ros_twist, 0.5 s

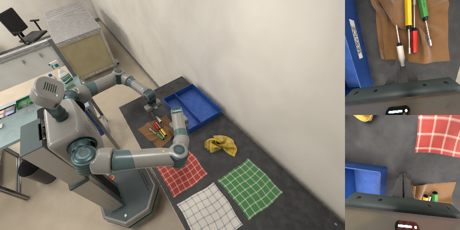R 621 -112 16, 0 0 -100, -100 0 0, 2. L 543 137 30, 0 0 -100, -99 -12 0, 21. Base. Camera 322 -796 1150, 23 60 -77, 85 -50 -13

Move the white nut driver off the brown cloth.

right_twist: {linear: {x: -0.014, y: 0.002, z: -0.004}, angular: {x: -0.01, y: 0.00, z: 0.00}}
right_gripper: {position: 0.021}
left_twist: {linear: {x: 0.000, y: 0.000, z: 0.000}, angular: {x: 0.00, y: 0.00, z: 0.00}}
left_gripper: {position: 0.000}
cmd_vel: {linear: {x: 0.000, y: 0.000}, angular: {z: 0.000}}
